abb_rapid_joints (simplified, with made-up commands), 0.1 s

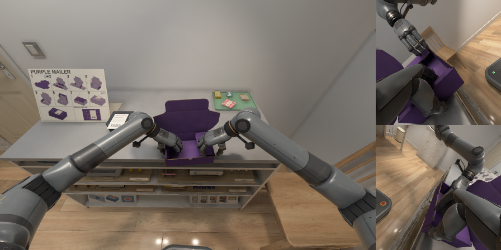R joints 31 47 -37 114 82 -73 -39, 482 -77 929, 1 2 -100, -2 100 2, 43, tips 17 14 124, 26 74 124, 6 74 123, -15 79 121. L joints 30 45 -38 101 84 -69 -51, 515 110 868, 1 -3 -100, 1 100 -3, 44, tips 17 -17 124, 26 -76 125, 6 -78 125, -15 -77 121. Torso joints 694. Base. Camera 121 3 1452, 71 4 -71, 5 -100 0
T_ROB_R: MoveAbsJ [31.4,47.4,-36.9,114.1,81.7,-72.5,-38.7], v10, fine, tool0;
T_ROB_R: g_MoveTo 43.1;
T_ROB_R: Set_thumb [16.8,14.5,123.7];
T_ROB_R: Set_index [26.0,73.8,123.5];
T_ROB_R: Set_middle [5.6,74.4,122.9];
T_ROB_R: Set_ring [-15.5,79.4,121.1];
T_ROB_L: MoveAbsJ [30.2,45.3,-37.8,101.4,83.7,-69.4,-51.4], v10, fine, tool0;
T_ROB_L: g_MoveTo 44.2;
T_ROB_L: Set_thumb [16.5,-16.7,123.6];
T_ROB_L: Set_index [26.2,-76.5,124.7];
T_ROB_L: Set_middle [5.6,-78.3,124.8];
T_ROB_L: Set_ring [-15.3,-77.1,120.6];
Set_torso [693.8];
Set_base [0.0,0.0,0.0];

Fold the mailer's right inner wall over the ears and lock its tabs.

T_ROB_R: MoveAbsJ [31.7,46.2,-38.4,111.0,80.5,-72.0,-39.9], v150, fine, tool0;
T_ROB_R: g_MoveTo 50.2;
T_ROB_R: Set_thumb [16.9,13.7,123.7];
T_ROB_R: Set_index [27.0,81.7,125.5];
T_ROB_R: Set_middle [5.6,81.4,125.9];
T_ROB_R: Set_ring [-15.6,79.1,121.1];
T_ROB_L: MoveAbsJ [30.9,44.1,-39.8,98.8,82.7,-70.0,-52.3], v150, fine, tool0;
T_ROB_L: g_MoveTo 47.5;
T_ROB_L: Set_thumb [17.1,-17.0,124.0];
T_ROB_L: Set_index [26.3,-74.2,125.0];
T_ROB_L: Set_middle [5.6,-85.8,126.9];
T_ROB_L: Set_ring [-14.8,-77.2,120.6];
Set_torso [691.5];
